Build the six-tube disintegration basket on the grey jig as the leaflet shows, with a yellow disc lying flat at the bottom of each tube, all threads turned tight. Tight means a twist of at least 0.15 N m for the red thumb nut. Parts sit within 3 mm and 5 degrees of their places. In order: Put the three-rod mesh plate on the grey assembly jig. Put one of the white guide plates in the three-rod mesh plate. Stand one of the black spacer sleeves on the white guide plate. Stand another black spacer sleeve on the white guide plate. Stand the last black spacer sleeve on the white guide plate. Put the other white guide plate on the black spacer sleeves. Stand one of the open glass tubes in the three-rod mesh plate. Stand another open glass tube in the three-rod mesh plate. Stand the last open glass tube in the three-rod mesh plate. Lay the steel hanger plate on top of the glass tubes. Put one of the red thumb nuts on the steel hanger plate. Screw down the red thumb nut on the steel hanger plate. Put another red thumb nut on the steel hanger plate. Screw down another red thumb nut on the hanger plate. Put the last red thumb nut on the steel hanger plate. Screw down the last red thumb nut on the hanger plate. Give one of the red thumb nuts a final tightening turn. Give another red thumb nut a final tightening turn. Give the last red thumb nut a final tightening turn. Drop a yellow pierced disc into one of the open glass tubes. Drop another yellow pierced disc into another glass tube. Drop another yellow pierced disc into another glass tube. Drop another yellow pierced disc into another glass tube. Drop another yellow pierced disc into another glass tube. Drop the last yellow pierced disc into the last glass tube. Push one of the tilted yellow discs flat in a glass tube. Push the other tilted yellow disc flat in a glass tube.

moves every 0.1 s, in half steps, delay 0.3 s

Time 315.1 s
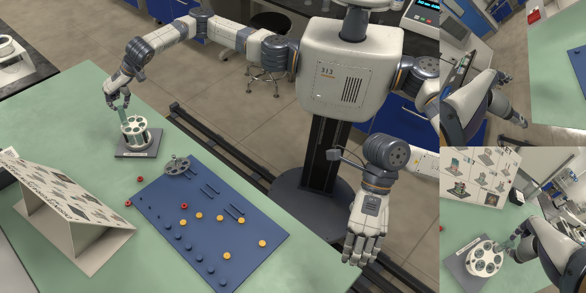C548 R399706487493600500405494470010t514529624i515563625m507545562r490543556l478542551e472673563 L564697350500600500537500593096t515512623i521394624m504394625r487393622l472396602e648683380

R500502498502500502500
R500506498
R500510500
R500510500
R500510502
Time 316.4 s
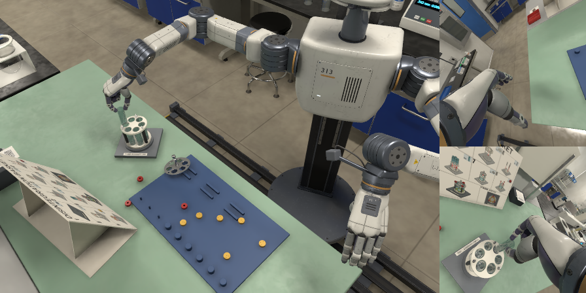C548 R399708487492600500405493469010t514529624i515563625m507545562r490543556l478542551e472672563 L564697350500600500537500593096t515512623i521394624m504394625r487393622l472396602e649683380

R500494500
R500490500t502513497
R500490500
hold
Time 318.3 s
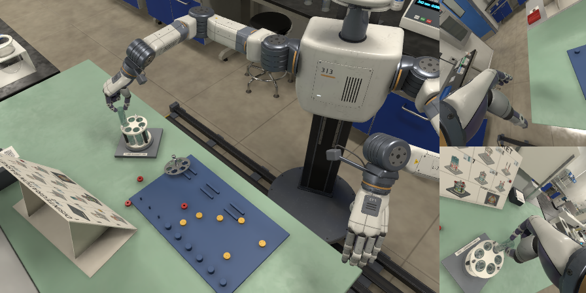C548 R399708487492600500405493469010t515529624i515563625m507545562r490543556l478542551e472672563 L564697350500600500537500593096t515512623i521394624m504394625r487393622l472396602e649683380

R500494500
R500490500
R500490500
hold
hold
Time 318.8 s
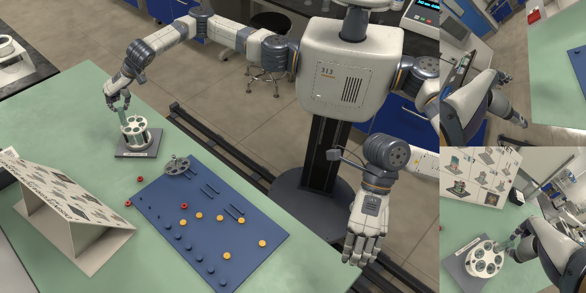C548 R399707487492600500405493469010t515529624i515563625m507545562r490543556l478542551e472672563 L564697350500600500537500593096t515512623i521394624m504394625r487393622l472396602e649683380

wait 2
R502500502
hold
R502504502
R502508500
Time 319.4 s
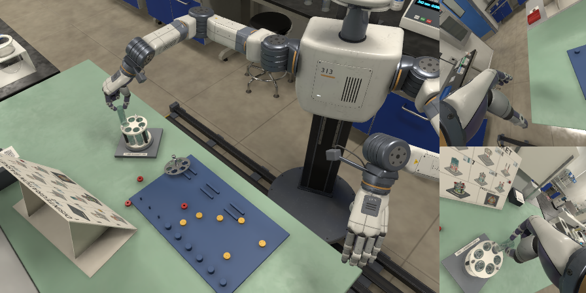C548 R399706487492600500405493469010t515529624i515563625m507545562r490543556l478542551e472672563 L564697350500600500537500593096t515512623i521394624m504394625r487393622l472396602e649683380

R500510500
R500510500t501513496i501489497
R500512502
R500512502
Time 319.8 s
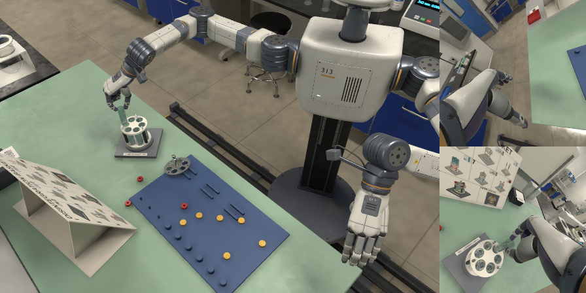C548 R399707487492600500405493469010t515529624i515563625m507545562r490543556l478542551e473672563 L564697350500600500537500593096t515512623i521394624m504394625r487393622l472396602e648683380

R500498500
hold
hold
hold
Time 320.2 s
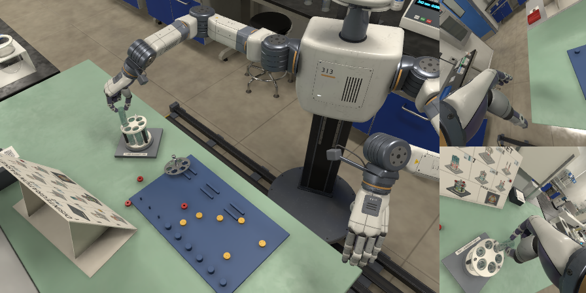C548 R399708487492600500405492469009t515530624i515563625m507545562r490543556l478542551e473672564 L564697350500600500537500593096t515512623i521394624m504394625r487393622l472396602e648683380

hold
hold
R500492500
R500486500
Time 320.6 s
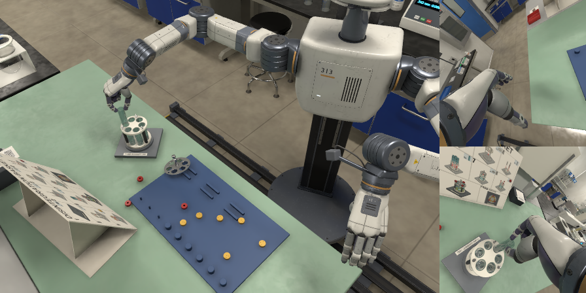C548 R399708487492600500405493469009t515530624i515564625m507545562r490543556l478542551e473672564 L564697350500600500537500593096t515512623i521394624m504394625r487393622l472396602e648683380

hold
R500494500
hold
hold
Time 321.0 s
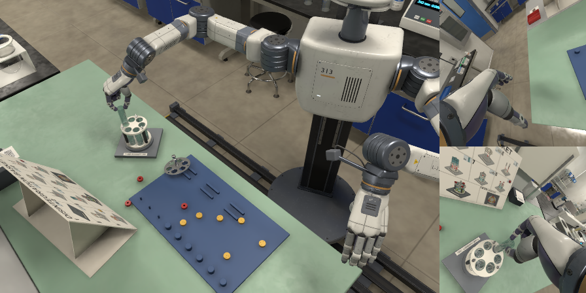C548 R399706487492600500405493470009t515530624i515564625m507545562r490543556l478542551e473672563 L564697350500600500537500593096t515512623i521394624m504394625r487393622l472396602e648683380

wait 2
R500500498
R500502496
R500504496
R500508498
R500508500
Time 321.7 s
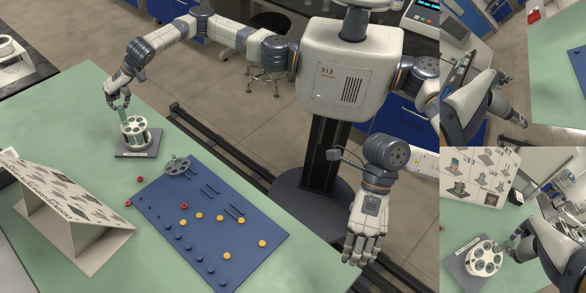C548 R399706487492600500405493469009t515530624i515564625m507545562r490543556l478542551e472672563 L564697350500600500537500593096t515512623i521394624m504394625r487393622l472396602e648683380

R500508502
R500508502
R500508500
R500508500500498500500
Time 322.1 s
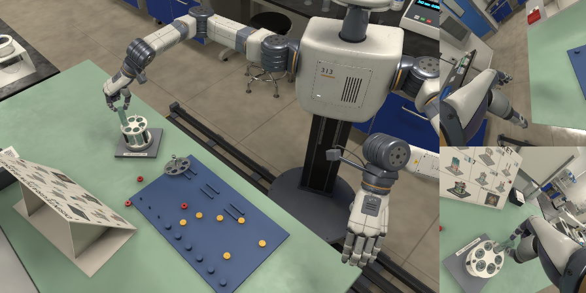C548 R399707487492600500405493469009t515530624i515564625m507545562r490543556l478542551e472672563 L564697350500600500537500593096t515512623i521394624m504394625r487393622l472396602e648683380

R500498500500500500500
hold
hold
hold
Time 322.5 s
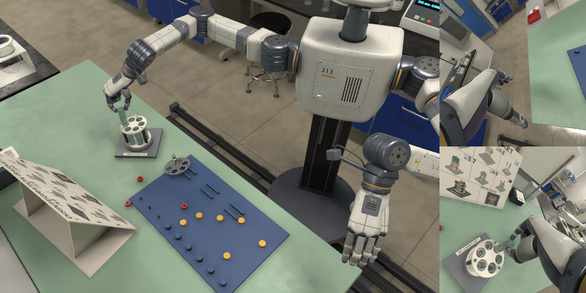C548 R399708487492600500405492469009t515530624i515564625m507545562r490543556l478542551e473672563 L564697350500600500537500593096t515512623i521394624m504394625r487393622l472396602e648683380

R500500500t500511497i502487496
hold
hold
R500494500
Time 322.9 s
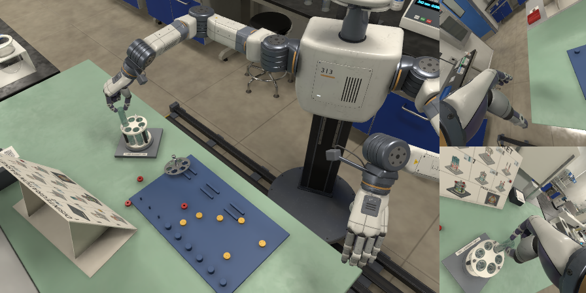C548 R399708487492600500405492469009t515530624i515564625m507545562r490543556l478542551e473672563 L564697350500600500537500593096t515512623i521394624m504394625r487393622l472396602e648683380

R500490500
R500490500
hold
hold
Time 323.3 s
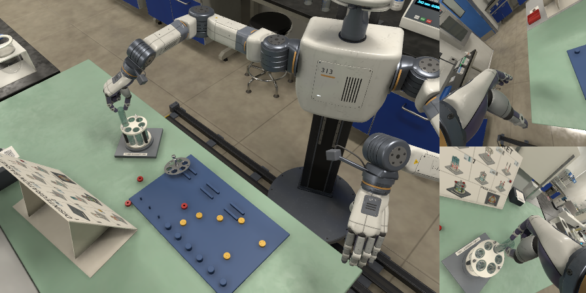C548 R399707487492600500405493469009t515530624i515563625m507545562r490543556l478542551e472672563 L564697350500600500537500593096t515512623i521394624m504394625r487393622l472396602e648683380

hold
R500500500500498500500
R498500502
R498500504
R498504504
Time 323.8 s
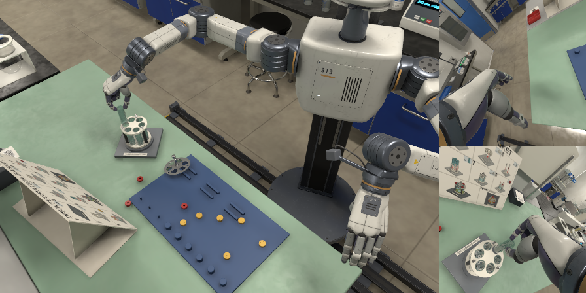C548 R399706487492600500405493469009t515530624i515563625m507545562r490543556l478542551e472672563 L564697350500600500537500593096t515512623i521394624m504394625r487393622l472396602e648683380

R500508502
R500510500
R500510500
R500510500
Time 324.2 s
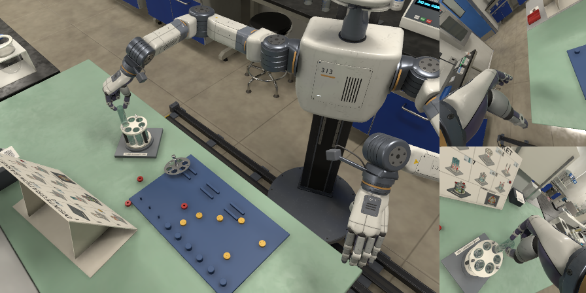C548 R399707488492600500405493469009t515530624i515563625m507545562r490543556l478542551e473672564 L564697350500600500537500593096t515512623i521394624m504394625r487393622l472396602e648683380

R500500500
hold
hold
hold
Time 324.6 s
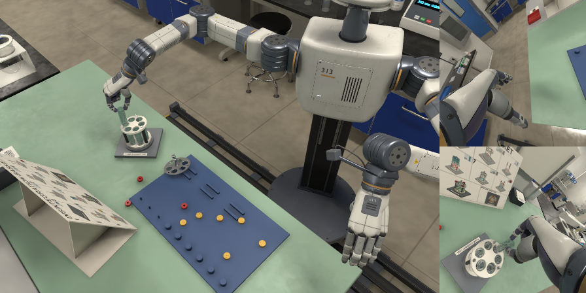C548 R399708487492600500405492469009t515530624i515563625m507545562r490543556l478542551e473671564 L564697350500600500537500593096t515512623i521394624m504394625r487393622l472396602e648683380

hold
hold
hold
R500494500
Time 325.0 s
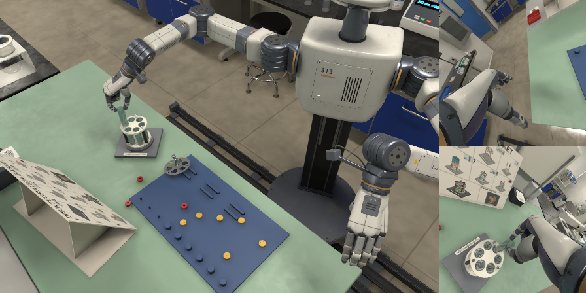C548 R399708487492600500405493469009t515529624i515563625m507545562r490543556l478542551e473671564 L564697350500600500537500593096t515512623i521394624m504394625r487393622l472396602e648683380

R500490500
R500490500
hold
hold
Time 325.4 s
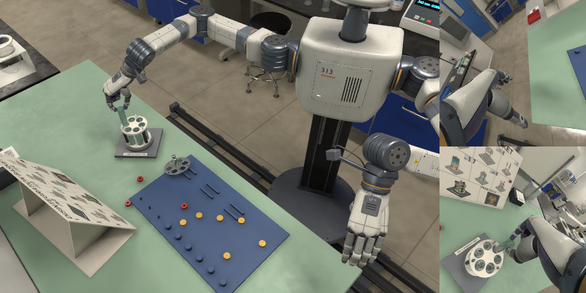C548 R399707487492600500405493469009t515529624i515563625m507545562r490543556l478542551e473671564 L564697350500600500537500593096t515512623i521394624m504394625r487393622l472396602e648683380

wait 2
R502500498500502500500
R504500498
R504504498
R502508500
R500510500
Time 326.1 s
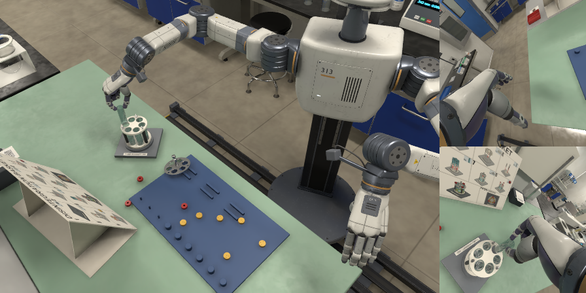C548 R399706487492600500405493469009t515529624i515563625m507545562r490543556l478542551e473671563 L564697350500600500537500593096t515512623i521394624m504394625r487393622l472396602e648683380

R500510500
R500510500
R500500500
hold
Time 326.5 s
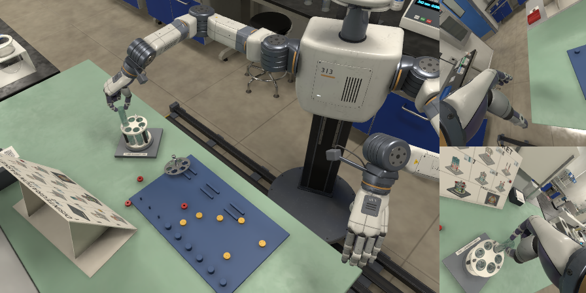C548 R399707487492600500405493469009t515529624i515563625m507545562r490543556l478542551e473671564 L564697350500600500537500593096t515512623i521394624m504394625r487393622l472396602e648683380

hold
hold
hold
hold
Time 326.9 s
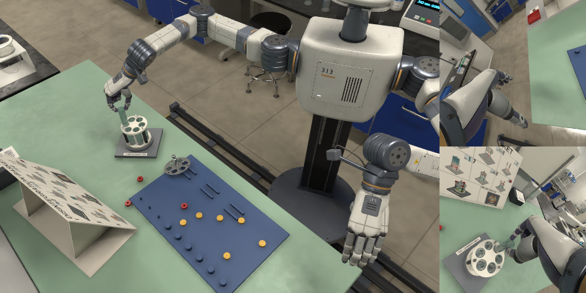C548 R400708487492600500405492470009t515529624i515563625m507545562r490543556l478542551e473671564 L564697350500600500537500593096t515512623i521394624m504394625r487393622l472396602e649683380

hold
R500494500
R500488500
hold
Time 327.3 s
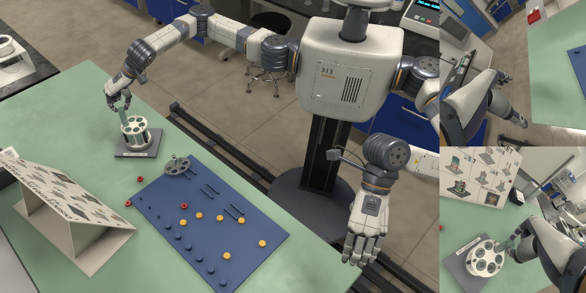C548 R400708487492600500405493470009t515529624i515563625m507545562r490543556l478542551e473671564 L564697350500600500537500593096t515512623i521394624m504394625r487393622l472396602e648683380

hold
hold
hold
R496500502
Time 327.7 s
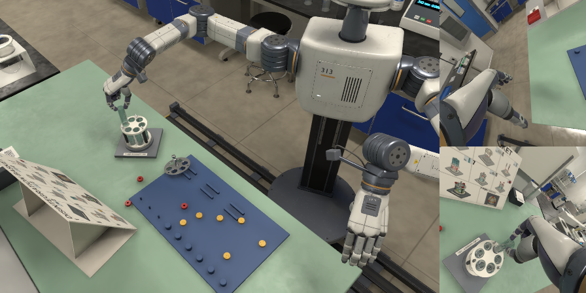C548 R399706487492600500405493469009t515529624i515563625m507545562r490543556l478542551e473671563 L564697350500600500537500593096t515512623i521394624m504394625r487393622l472396602e648683380

R494500502
R496504502
R498508500
R500510500
R500510500
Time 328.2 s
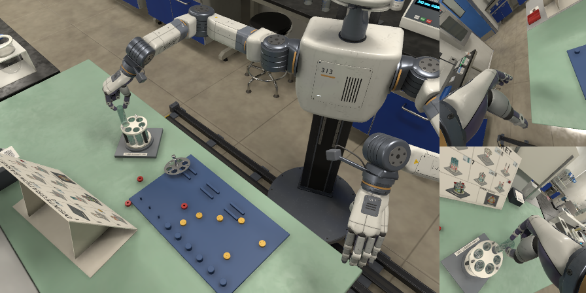C548 R399706487492600500405493470009t515529624i515563625m507545562r490543556l478542551e472671563 L564697350500600500537500593096t515512623i521394624m504394625r487393622l472396602e648683380

R500510500
R500510500
R500498500
hold
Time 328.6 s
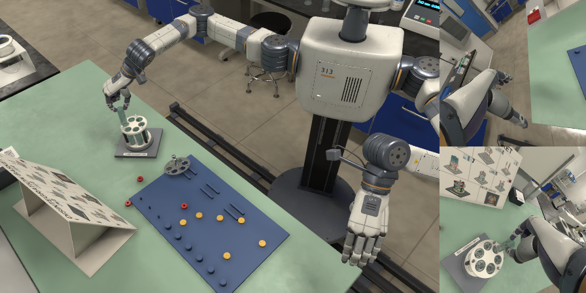C548 R399708487492600500405492469009t514529624i515563625m507545562r490543556l478542551e473671563 L564697350500600500537500593096t515512623i521394624m504394625r487393622l472396602e648683380

hold
hold
hold
hold
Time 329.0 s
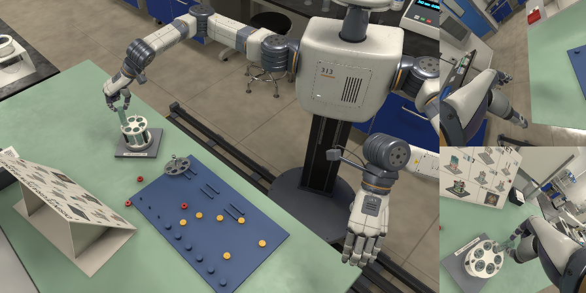C548 R399708487492600500405493470010t514529624i515563625m507545562r490543556l478542551e473671563 L564697350500600500537500593096t515512623i521394624m504394625r487393622l472396602e649683380

hold
R500496500
R500490500
R500490500
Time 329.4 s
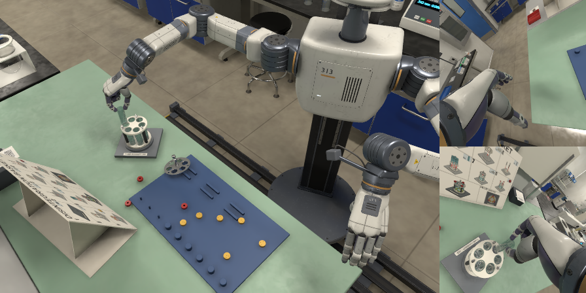C548 R399708487492600500405493470010t514529624i515563625m507545562r490543556l478542551e473671563 L564697350500600500537500593096t515512623i521394624m504394625r487393622l472396602e649683380

hold
hold
hold
R500474500
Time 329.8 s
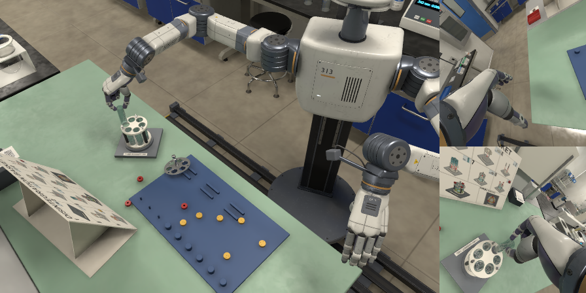C548 R399706487492600500405493470010t514529624i515563625m507545562r490543556l478542551e473671563 L564697350500600500537500593096t515512623i521394624m504394625r487393622l472396602e648683380

R502452498t502512497i502488497
R507444486
R517460469
R534486439
R551516412
